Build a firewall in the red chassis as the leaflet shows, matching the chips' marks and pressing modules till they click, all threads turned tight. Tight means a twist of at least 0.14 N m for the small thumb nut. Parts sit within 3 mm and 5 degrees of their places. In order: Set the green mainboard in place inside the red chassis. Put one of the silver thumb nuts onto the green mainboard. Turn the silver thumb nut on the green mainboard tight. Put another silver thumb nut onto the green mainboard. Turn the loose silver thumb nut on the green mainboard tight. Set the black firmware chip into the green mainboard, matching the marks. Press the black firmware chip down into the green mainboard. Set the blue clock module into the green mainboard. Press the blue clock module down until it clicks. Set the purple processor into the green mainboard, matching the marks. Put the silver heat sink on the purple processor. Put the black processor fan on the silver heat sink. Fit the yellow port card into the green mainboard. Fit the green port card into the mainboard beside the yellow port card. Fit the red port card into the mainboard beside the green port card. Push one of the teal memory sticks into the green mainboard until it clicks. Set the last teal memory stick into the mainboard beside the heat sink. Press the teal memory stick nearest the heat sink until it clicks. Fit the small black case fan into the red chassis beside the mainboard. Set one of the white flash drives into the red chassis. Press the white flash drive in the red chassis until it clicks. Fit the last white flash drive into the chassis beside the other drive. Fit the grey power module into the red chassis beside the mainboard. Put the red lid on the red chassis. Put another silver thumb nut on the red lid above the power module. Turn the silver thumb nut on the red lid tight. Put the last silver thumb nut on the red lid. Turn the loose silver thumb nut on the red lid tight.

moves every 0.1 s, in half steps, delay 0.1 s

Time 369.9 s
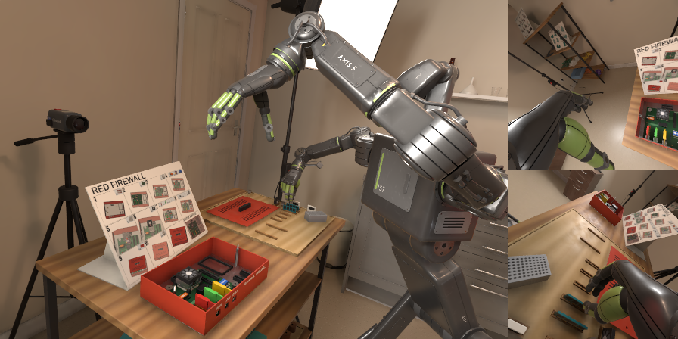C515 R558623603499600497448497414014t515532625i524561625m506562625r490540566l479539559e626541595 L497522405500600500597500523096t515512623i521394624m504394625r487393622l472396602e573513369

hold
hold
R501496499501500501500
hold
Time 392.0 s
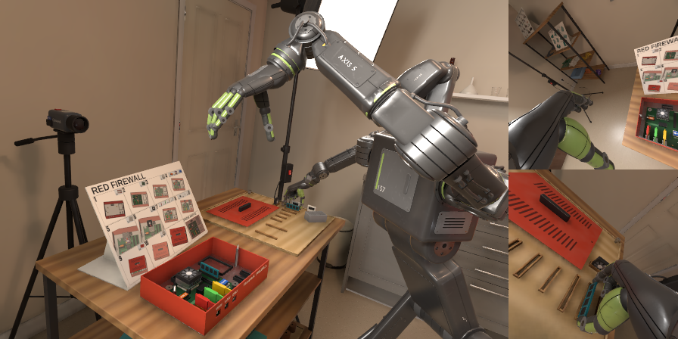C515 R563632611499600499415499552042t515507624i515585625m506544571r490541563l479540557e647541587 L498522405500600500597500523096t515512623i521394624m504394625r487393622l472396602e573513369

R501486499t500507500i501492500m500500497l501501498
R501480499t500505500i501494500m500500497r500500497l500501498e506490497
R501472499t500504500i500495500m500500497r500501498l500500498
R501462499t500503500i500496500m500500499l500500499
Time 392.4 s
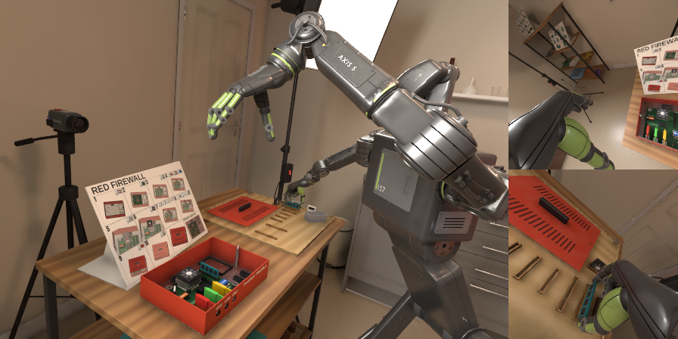C515 R563628611499600499414499552043t515506624i516585625m506544567r490541560l479541554e648538587 L498522405500600500597500523096t515512623i521394624m504394625r487393622l472396602e573513369

R501460499i500497500m500500501r500500501l500499501
R500462497m500500502
R500476497t500505500i500496500m500500502r500500502
Rt500506500i500495500
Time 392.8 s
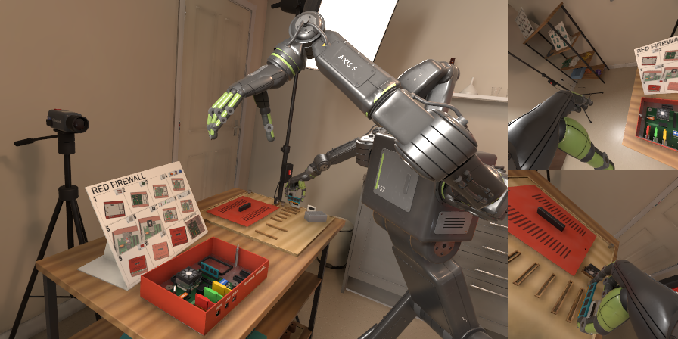C515 R563621610499600499415499552043t515506624i515585625m506544568r490541561l478540555e648532586 L498522404500600500597500523096t515512623i521394624m504394625r487393622l472396602e573513369

Ri500494500r499500500
R501498499m500500499
R501494499t501505500i500495500
R500472494t501504500i500496500
R495450485500502500500m500500501
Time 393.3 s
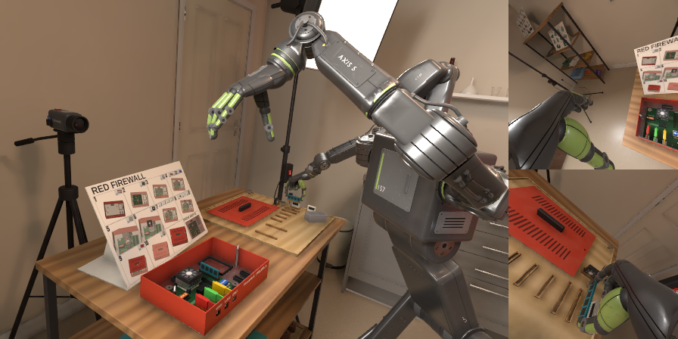C515 R563619610499600499414499552043t515506624i515585625m506544568r490541561l478540555e648530586 L498522405500600500597500523096t515512623i521394624m504394625r487393622l472396602e573513369

R484436464l501500501
R469434439t500504500r500500501
R457448417i501497500m500500501
R448466400500498500500t500503500
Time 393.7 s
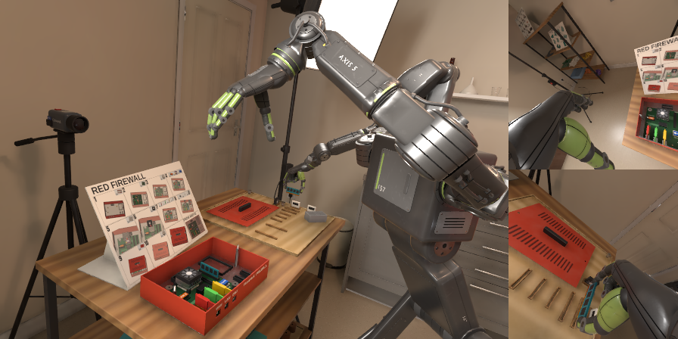C515 R557606598499600499415499553043t515506624i515585625m506544569r490541562l479540556e648527585 L498522404500600500597500523096t515512623i521394624m504394625r487393622l472396602e573513369

R443484393500496500500i500497500m500500501e455538532
R443494391500494500500e431544537
R443498388500492500500
R444498389500490500500
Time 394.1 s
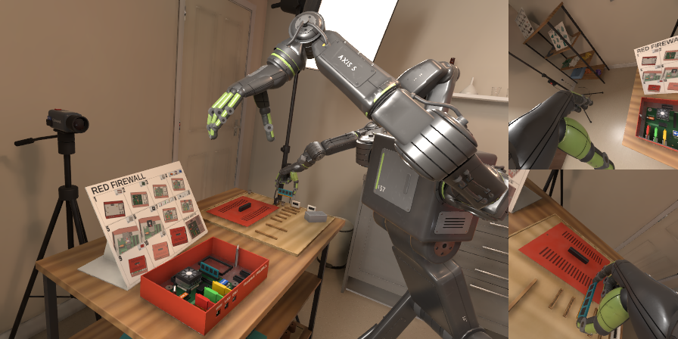C515 R544605575499600499413499549044t515506624i515585625m506544570r490541562l479540556e634535593 L498522405500600500597500523096t515512623i521394624m504394625r487393622l472396602e573513369

R444498389500490500500
R444498389500488500500
R443496391500488500500t499503500r500500501l500500501
R444496389500490500500
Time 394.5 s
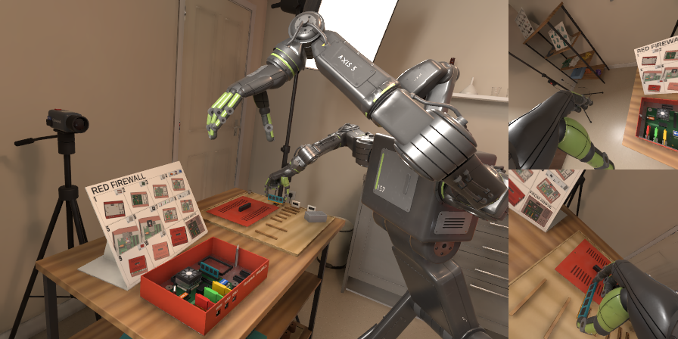C515 R531604551499600500409499542044t515506624i515585625m506544570r490541562l479540556e605540597 L497522404500600500597500523096t515512623i521394624m504394625r487393622l472396602e573513369

R444498389500490500500m500500501
R444498389501492501500
R444498389501494501500
R446498388500494500500e364512427
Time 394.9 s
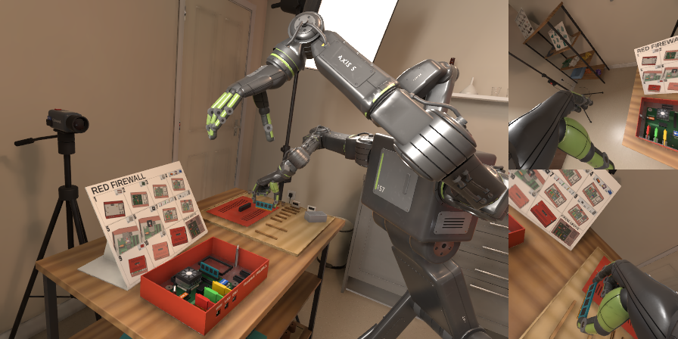C515 R518604527499600500407499537044t514506624i515585625m506544571r490541563l479540557e572545588 L497522404500600500597500523096t515512623i521394624m504394625r487393622l472396602e573513369

R446498388e376508416
R446496390t501503500e390508407
R446498390501502501500e399506397
R446496390501504501500e412504392
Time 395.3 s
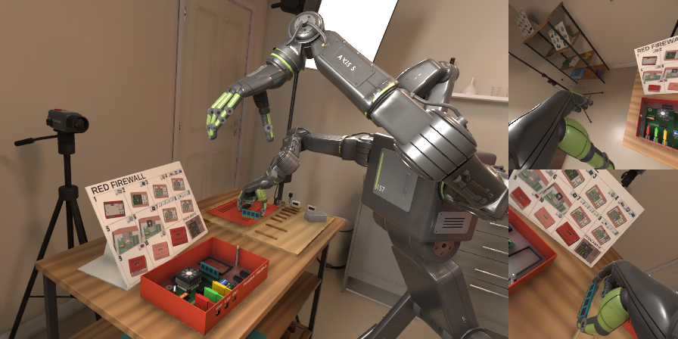C515 R506604503499600501407499536044t515506624i515585625m506544571r490541563l479540557e548547569 L497522404500600500597500523096t515512623i521394624m504394625r487393622l472396602e573513369

R447496389500506500500
R444496389500506500500r500500501
R446498390501508501500t500502500i501498500m500500501
R446498390500510503500l500500501
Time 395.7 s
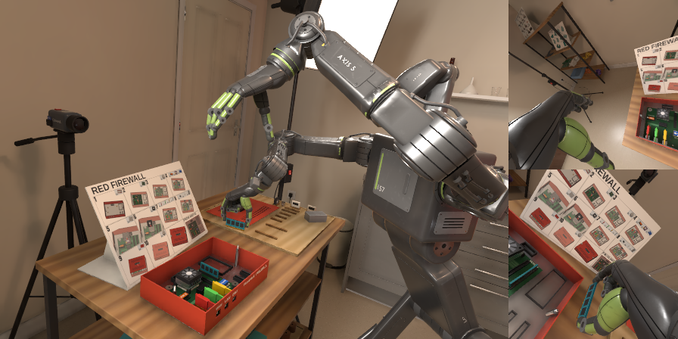C515 R493604479500600501409499541044t515506624i515585625m506544571r490541564l479540557e534548543 L497522404500600500597500523096t515512623i521394624m504394625r487393622l472396602e573513369

R446502390499512501500i500498500e470508370
R446506393499514501500e482504366
R449522399500514503500
R455540413500512503500l501500500
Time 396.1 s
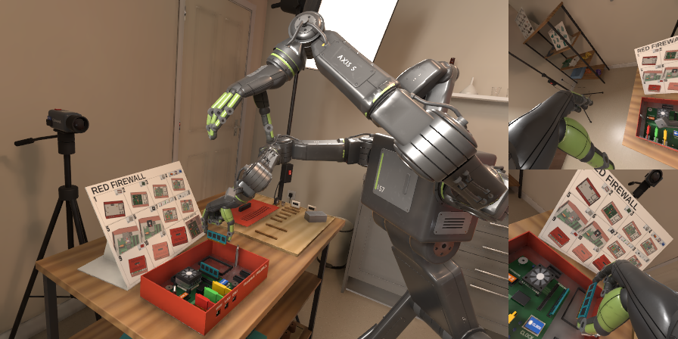C515 R482607456500600502413500550044t515506624i515586625m506544572r490541564l478540558e529550515 L497522404500600500597500523096t515512623i521394624m504394625r487393622l472396602e573513369

R472562447500508503500
R491574483
R497570503499500501500
R500552506
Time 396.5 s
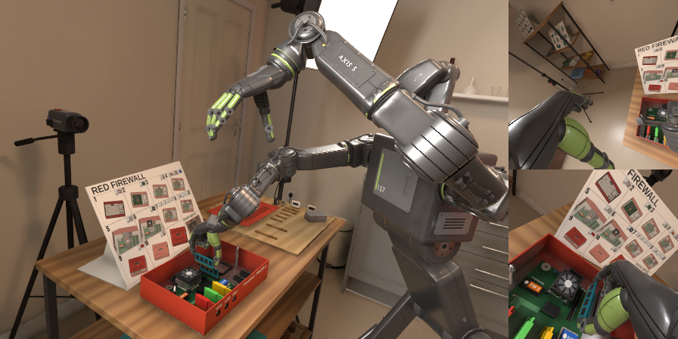C515 R478621448500600502415499553044t515506624i515586625m506544572r490541564l479540558e532559503 L498522404500600500597500523096t515512623i521394624m504394625r487393622l472396602e573513369

R502528504
hold
hold
hold
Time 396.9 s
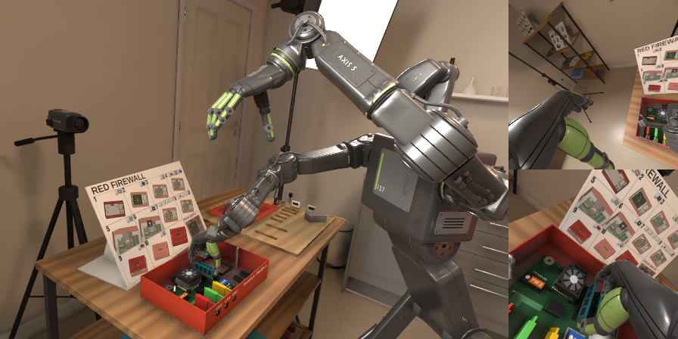C515 R478625448500600501415499553044t515506624i515586625m506544572r490541564l479540558e533561503 L498522404500600500597500523096t515512623i521394624m504394625r487393622l472396602e573513369

hold
hold
R502498504
R502498507
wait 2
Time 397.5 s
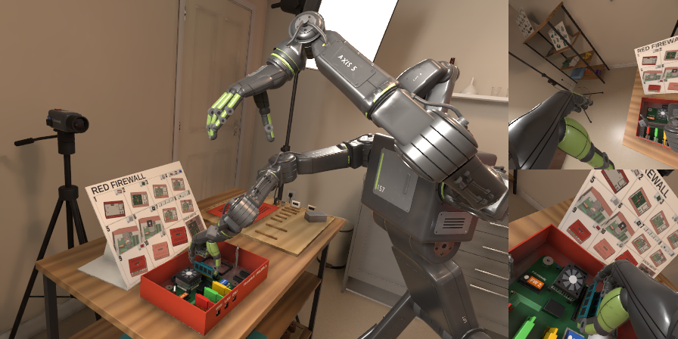C515 R478625449500600501415499553044t515506624i515586625m506544572r490541564l479540558e533561504 L497522404500600500597500523096t515512623i521394624m504394625r487393622l472396602e573513369

hold
R501502501503500500500
R500506503
R502508504e500496492
R503506503501498499500e501498493
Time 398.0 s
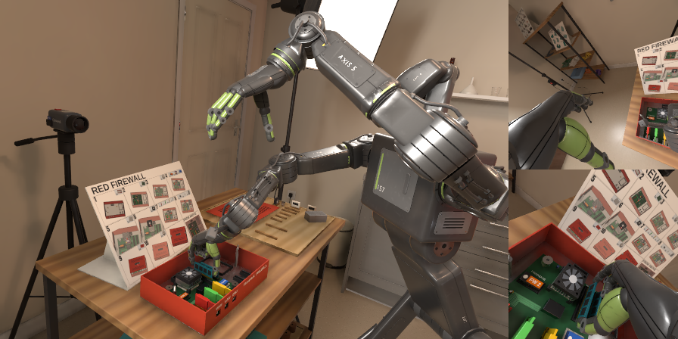C515 R478627450500600503415499553044t515506624i515586625m506544572r490541564l479540558e533561503 L497522404500600500597500523096t515512623i521394624m504394625r487393622l472396602e573513369

R503504500
R503504500500500500500
R501504501
R501504501
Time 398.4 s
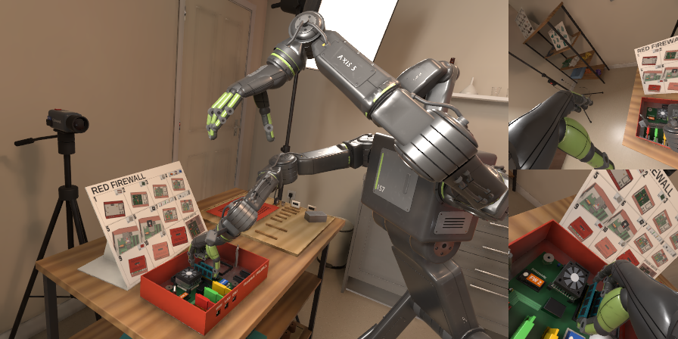C515 R478628450501600503415499552044t515506624i515586625m506544572r490541564l479540558e533562502 L497522404500600500597500523096t515512623i521394624m504394625r487393622l472396602e573513369

R503506503
R503506503
hold
R501500501
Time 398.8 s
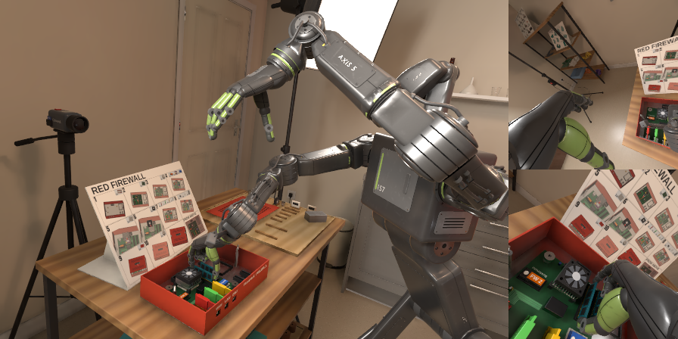C515 R478630450500600503415499552044t515506624i515586625m506544572r490541564l479540558e533562502 L498522404500600500597500523096t515512623i521394624m504394625r487393622l472396602e573513369

Rm500500501
Rl500500501
Rr500500501
R503500503
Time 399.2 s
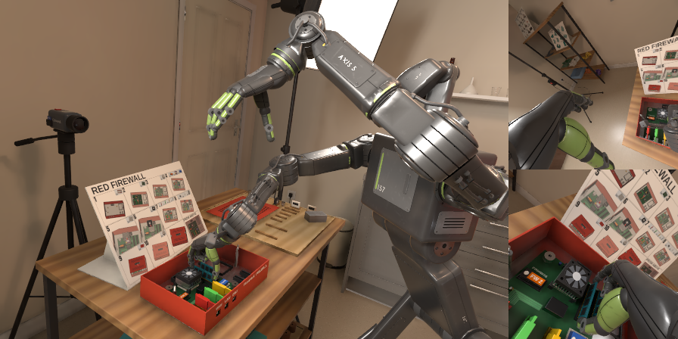C515 R478630450500600503415499552044t515506624i515586625m506544573r490541564l479539558e534562502 L498522404500600500597500523096t515512623i521394624m504394625r487393622l472396602e573513369

Rt500501500
Ri500499500r500500499
Rt500499500i500501500
Rt500497500i500503500
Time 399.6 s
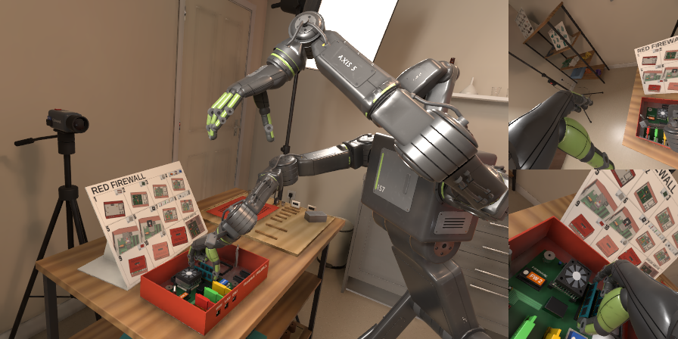C515 R478630450500600503415499552045t515505624i515586625m506544573r490541564l479539559e534562502 L497522404500600500597500523096t515512623i521394624m504394625r487393622l472396602e573513369

Rt500494500i500505500
Ri500506500m500500501r500500501
Rt500498500i500504500
Rm500500501r500500502l500500501
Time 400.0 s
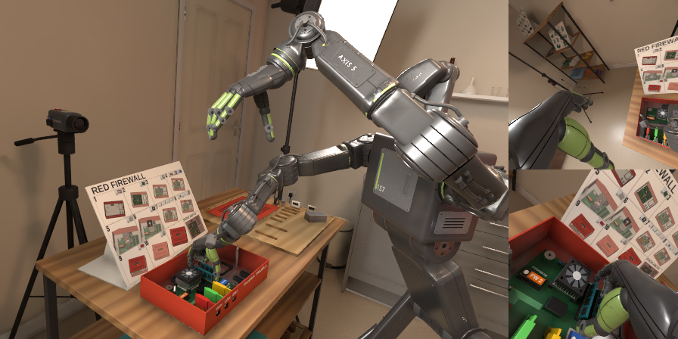C515 R478630450501600503415499552053t515500624i515592625m506543573r490541565l479540559e534563502 L497522404500600500597500523096t515512623i521394624m504394625r487393622l472396602e573513369

R501496501t500501500
R501490501
R501480501
R501474501r500499500
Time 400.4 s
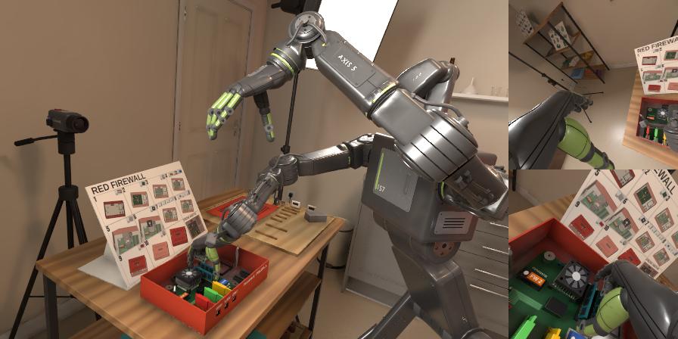C515 R478628450500600503415499552052t515501624i515592625m506543574r490541566l478539560e533562502 L497522404500600500597500523096t515512623i521394624m504394625r487393622l472396602e573513369

R500472503500500503500
R489476512508500515500
R475480521514500529500
R468482523517500535500
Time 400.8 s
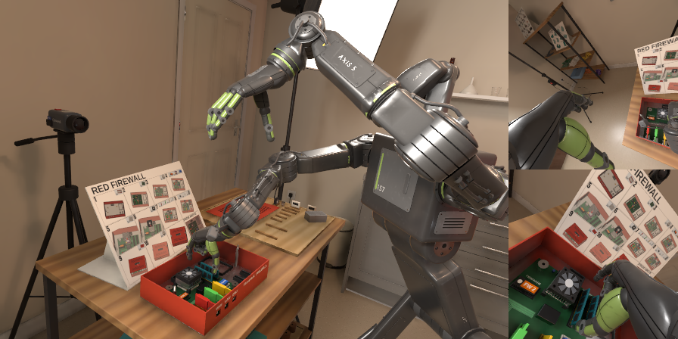C515 R474623452489599509416486552052t515501624i515592625m506543574r490540566l478539560e533560503 L498522404500600500597500523096t515512623i521394624m504394625r487393622l472396602e573513369

R471484522516500533500
R484494515508500521500
R497506506503498508500
R501512501
